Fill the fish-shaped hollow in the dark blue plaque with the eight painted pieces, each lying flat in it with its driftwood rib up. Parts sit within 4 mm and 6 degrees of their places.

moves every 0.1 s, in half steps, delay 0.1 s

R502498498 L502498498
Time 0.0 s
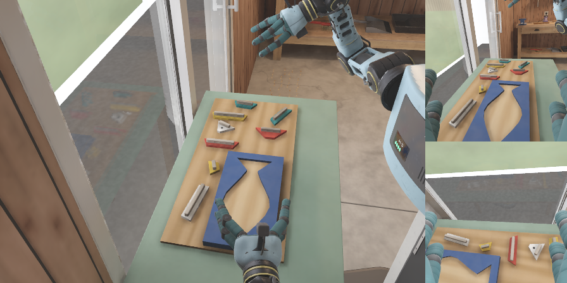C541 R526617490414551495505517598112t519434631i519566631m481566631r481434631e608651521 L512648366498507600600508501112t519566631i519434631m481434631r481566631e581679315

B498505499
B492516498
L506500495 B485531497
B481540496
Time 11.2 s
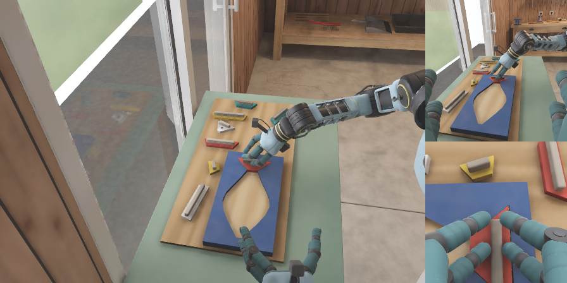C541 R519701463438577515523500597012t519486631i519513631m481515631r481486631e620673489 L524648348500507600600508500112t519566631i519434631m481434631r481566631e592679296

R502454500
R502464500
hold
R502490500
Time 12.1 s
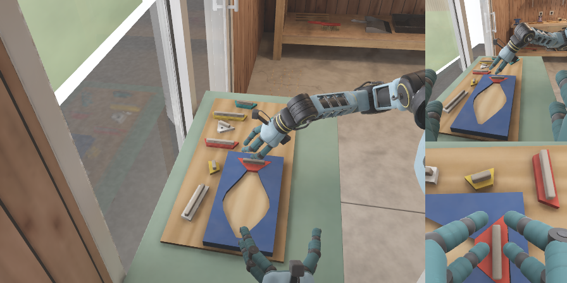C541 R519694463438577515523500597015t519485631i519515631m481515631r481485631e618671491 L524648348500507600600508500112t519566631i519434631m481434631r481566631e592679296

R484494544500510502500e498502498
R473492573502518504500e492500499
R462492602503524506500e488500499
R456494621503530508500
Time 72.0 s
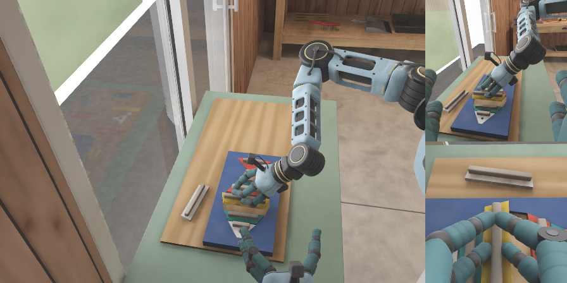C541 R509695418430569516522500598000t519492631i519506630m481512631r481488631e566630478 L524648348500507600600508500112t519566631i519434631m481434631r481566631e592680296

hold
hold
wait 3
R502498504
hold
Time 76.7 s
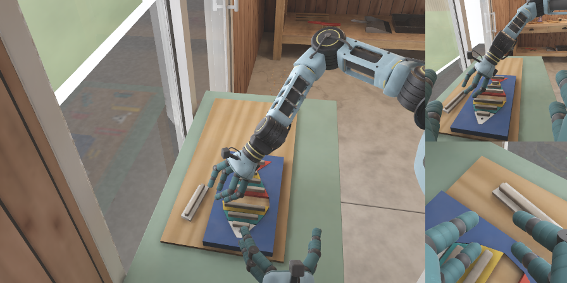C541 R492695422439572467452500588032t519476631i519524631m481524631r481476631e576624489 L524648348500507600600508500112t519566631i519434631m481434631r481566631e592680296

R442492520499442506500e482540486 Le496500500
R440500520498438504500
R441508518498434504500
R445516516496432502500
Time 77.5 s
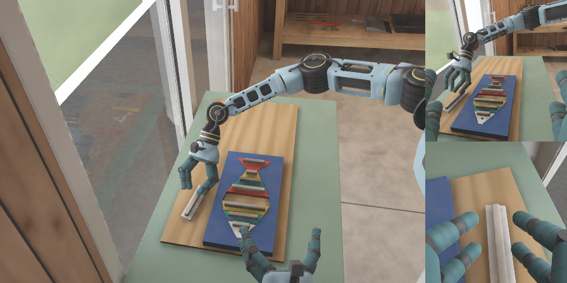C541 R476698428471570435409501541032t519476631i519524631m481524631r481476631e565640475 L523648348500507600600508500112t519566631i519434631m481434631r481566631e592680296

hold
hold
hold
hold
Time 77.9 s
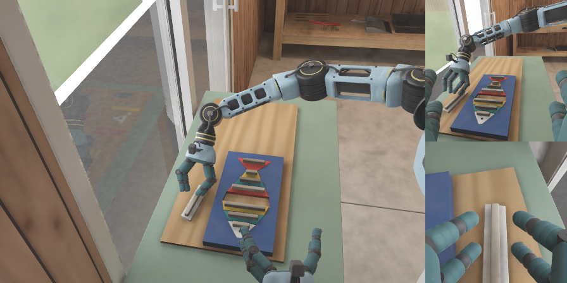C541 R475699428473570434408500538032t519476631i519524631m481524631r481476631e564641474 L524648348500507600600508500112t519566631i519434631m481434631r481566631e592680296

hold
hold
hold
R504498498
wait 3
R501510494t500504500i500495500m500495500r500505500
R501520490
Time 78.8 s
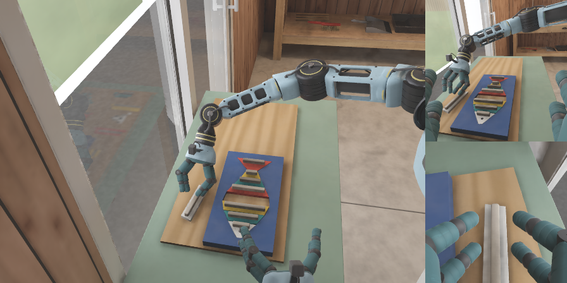C541 R475699427472570434408500538031t519476631i519523631m481523631r481476631e564641474 L524648348500507600600508500112t519566631i519434631m481434631r481566631e592680296

R501530486t500504500i500495500m500495500r500505500
R501530488t500504500i500495500m500495500r500505500
R501522492t500504500i500495500m500495500r500505500
R502514496t500504500i500495500m500495500r500505500
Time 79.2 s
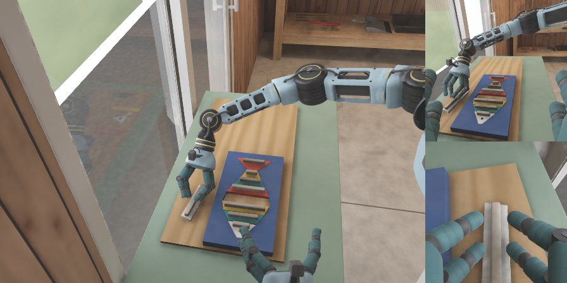C541 R475704426473570434408500538020t519482631i519517631m481517631r481483631e563643471 L523648348500507600600508500112t519566631i519434631m481434631r481566631e592680296

R502506498t500504500i500495500m500495500r500505500
Rt500504500i500495500m500495500r500505500
Rt500504500i500495500m500495500r500505500
Rt500504500i500495500m500499500r500503500
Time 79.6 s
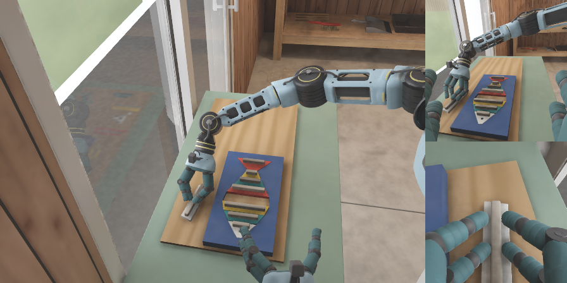C541 R475705425473570434408500538009t519486631i519512631m481513632r481487631e563644470 L524648348500507600600508500112t519566631i519434631m481434631r481566631e592680296

R504498500t500504500i500495500r500500499
Rt500504500i500495500r500500499
Rt500504500i500495500
Rt500504500
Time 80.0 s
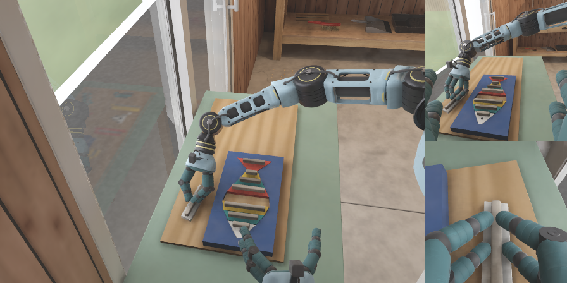C541 R475705425473570434408500538000t519491631i519506631m481513632r481487631e563644471 L524648348500507600600508500112t519566631i519434631m481434631r481566631e592680296

Rt500504500
Rt500501499i500497498m500496498r500503499
Rt500502498i500494497m500493497r500505498
hold
R502490500t500503499i500494498m500493498r500506498
R502476500
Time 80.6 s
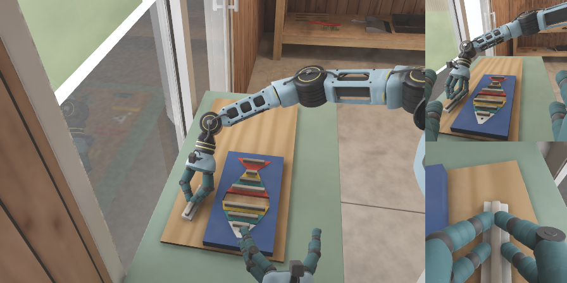C541 R475705425473570434408500538000t519492630i519505631m481512631r481487631e563644471 L524648348500507600600508500112t519566631i519434631m481434631r481566631e592680296

R504454500
R506432499500502500500
R516424498500512500500
R528428499500528500500
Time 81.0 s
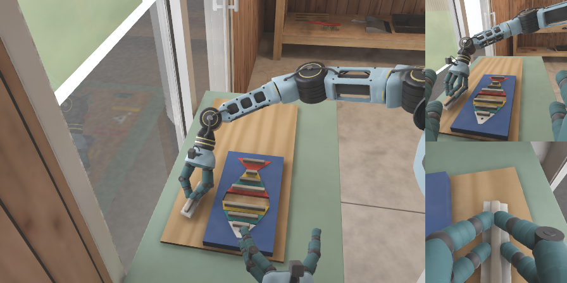C541 R475698426472570434408500539000t519492631i519505631m481511631r481487631e564639475 L523648348500507600600508500112t519566631i519434631m481434631r481566631e592680296

R546448497500546500500
R562468498500564500500e562432578
R572484495500572502500i500495498
R576492492496570500500
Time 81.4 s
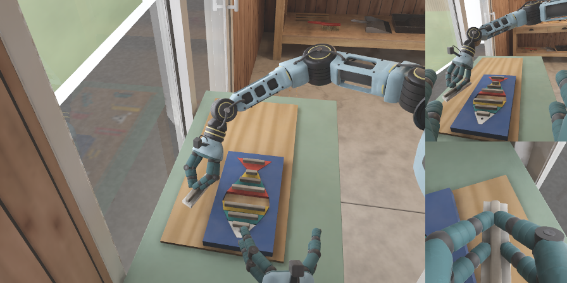C541 R481691426456571445421499562000t519492631i519505631m481511631r481487631e574629487 L524648348500507600600508500112t519566631i519434631m481434631r481566631e592680296

R575496486494564501500e539462532
R573498487494566499500i500496498e535504529
R575498490496574498500t500502499e524530522
R576496494498586502500e507528509
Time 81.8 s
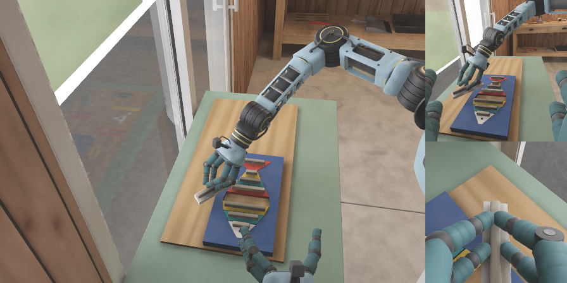C541 R492691425439571464449500586000t519492631i519505631m481511631r481487631e580626493 L524648348500507600600508500112t519566631i519434631m481434631r481566631e592680296

R578498498500592504500e483520490
R576504498501592506500
R572512497500584504500i500496498
R560518498500568504500
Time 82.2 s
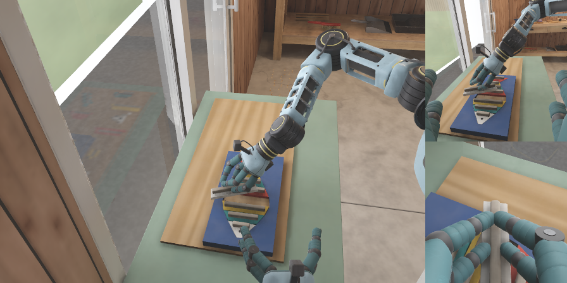C541 R504692426429570496494500600000t519492631i519505631m481511631r481487631e578629490 L524648348500507600600508500112t519566631i519434631m481434631r481566631e592680296

R544518498500548502500
R528516501502530500500
R514510501
hold
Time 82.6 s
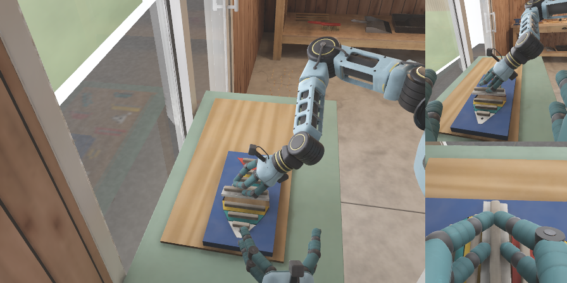C541 R511694426429569514520500598000t519492631i519505631m481511631r481487631e573632486 L524648348500507600600508500112t519566631i519434631m481434631r481566631e592680296

hold
R502500500
R502500500500500500500
Rt500502499
R502506504
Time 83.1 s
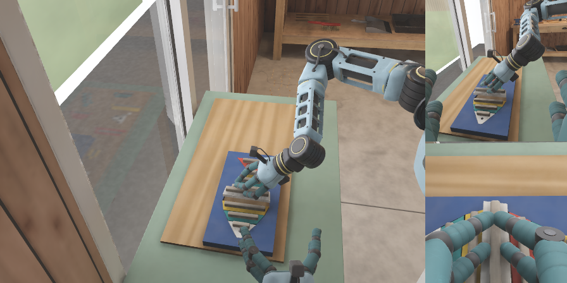C541 R511695426430570516522500598000t519492631i519505631m481511631r481487631e572632486 L524648348500507600600508500112t519566631i519434631m481434631r481566631e592680296

R503516506
R503524506i500497498
R502526504
R502524502
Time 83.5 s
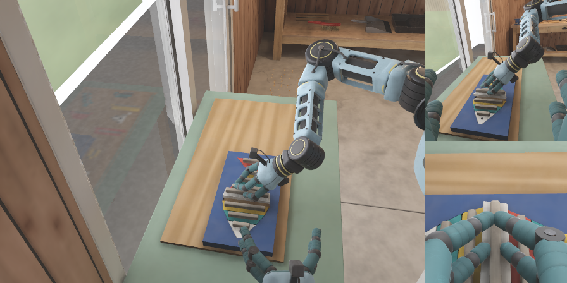C541 R511698427430570516522500598000t519492631i519505631m481511631r481487631e573633486 L524648348500507600600508500112t519566631i519434631m481434631r481566631e592680296

R502520502
R502518500
R502516500498500500500
hold
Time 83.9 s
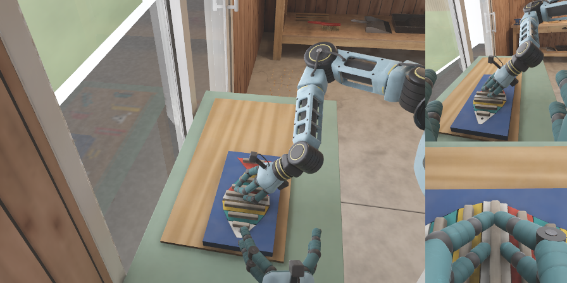C541 R511701427430570516522500598000t519492630i519505631m481511631r481487631e572635485 L524648348500507600600508500112t519566631i519434631m481434631r481566631e592680296

R502506500
hold
hold
hold
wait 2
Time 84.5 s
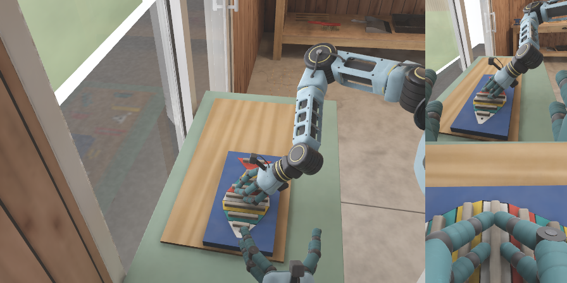C541 R511702427430570515522501598000t519492630i519505630m481511631r481487631e572635485 L524648348500507600600508500112t519566631i519434631m481434631r481566631e592680296

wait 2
Rt500501499i500497498m500495498
R502498502t500497500i500503500m500498499r500503499
R502496502t500493501i500509501m500502500r500499500
R502494500t500492501i500512501m500504500r500498500
R502482500i500509501m500504500r500498500
R502470500i500505500m500504500
R502458500t500499500m500501500
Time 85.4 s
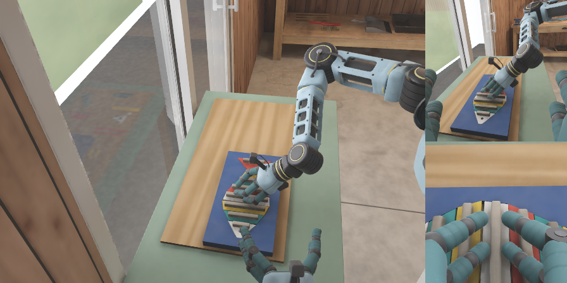C541 R511701427430570515522501598016t519484631i519515631m481515631r481485631e573634486 L524648348500507600600508500112t519566631i519434631m481434631r481566631e592680296

R502454500t500501500
R502464500
Ri500499500
hold
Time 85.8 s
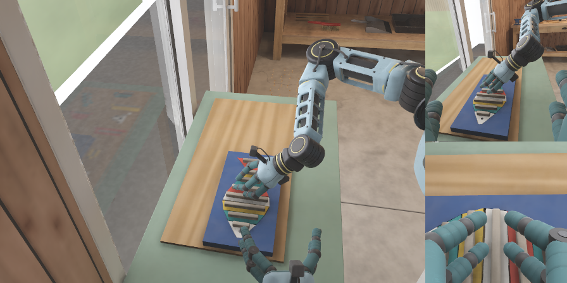C541 R511695427430570515522501598016t519484631i519516631m481515631r481484631e574632487 L524648348500507600600508500112t519566631i519434631m481434631r481566631e592680296

hold
hold
R508482501t500494500i500506500m500506500r500494500
R514462501t500483500i500518500m500518500r500482500
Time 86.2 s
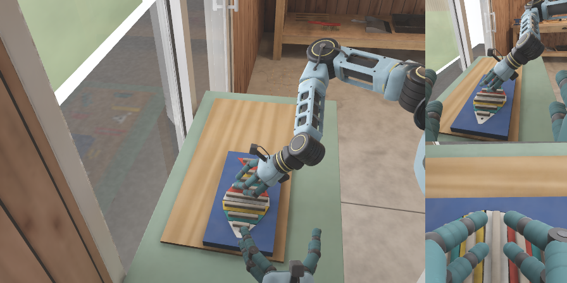C541 R511694427430570515522501598016t519483631i519516631m481516631r481484631e574632487 L524648348500507600600508500112t519566631i519434631m481434631r481566631e592680296

R524430502t500471500i500529500m500529500r500471500
R534406503t500464500i500537500m500537500r500464500e520462518 Le498496500
R541390504t500464499i500537499m500537499r500463499
R543386504t500476499i500526499m500526499r500474499
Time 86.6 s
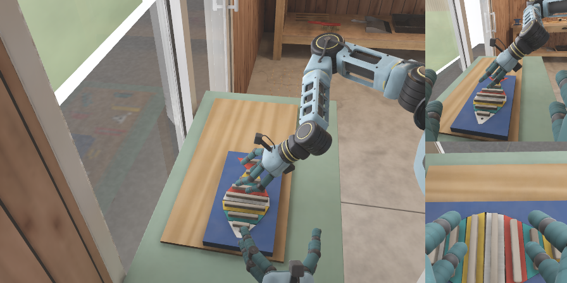C541 R516681427430570515522501598089t519446632i519551632m481551632r481449632e577627490 L524648348500507600600508500112t519566631i519434631m481434631r481566631e592680296

R536402502i500515499m500515499
R528422503r500494499
R518452502
hold
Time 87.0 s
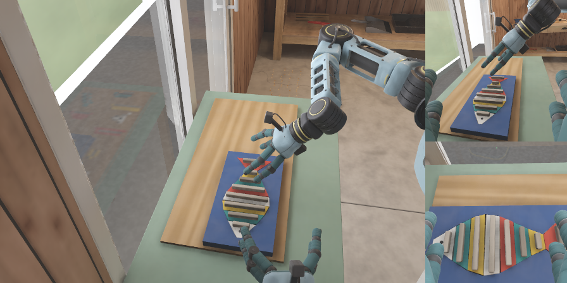C541 R521668428430570515522501598112t519434631i519566631m481566631r481435631e581623492 L524648348500507600600508500112t519566631i519434631m481434631r481566631e592680296

hold
hold
hold
hold
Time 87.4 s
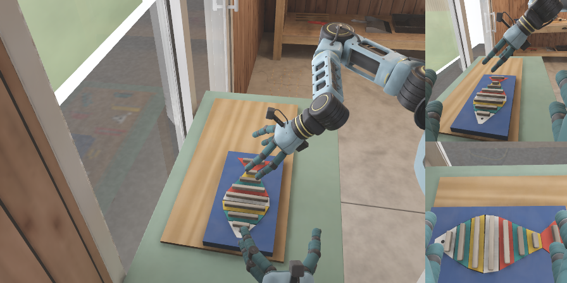C541 R521667428430570515522501598112t519434631i519566631m481566631r481434631e581623492 L524648348500507600600508500112t519566631i519434631m481434631r481566631e592680296

hold
hold
hold
hold
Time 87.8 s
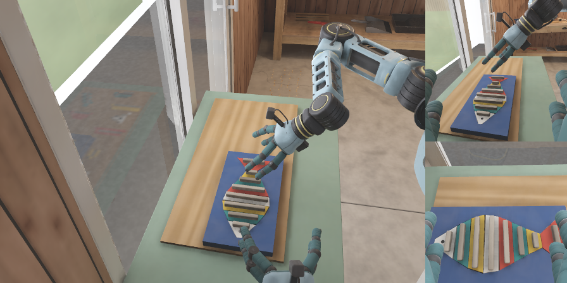C541 R521667428430570515522501598112t519434631i519566631m481566631r481434631e581623492 L524648348500507600600508500112t519566631i519434631m481434631r481566631e592680296

hold
hold
hold
hold
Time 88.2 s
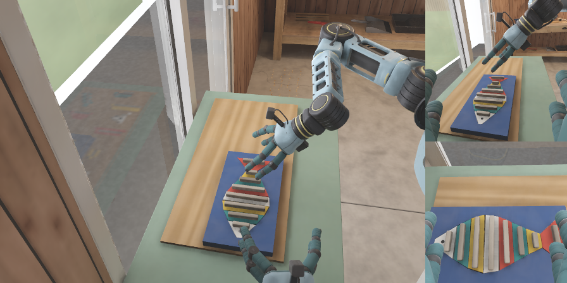C541 R521667428430570515522501598112t519434631i519566631m481566631r481434631e581623492 L524648348500507600600508500112t519566631i519434631m481434631r481566631e592680296

done
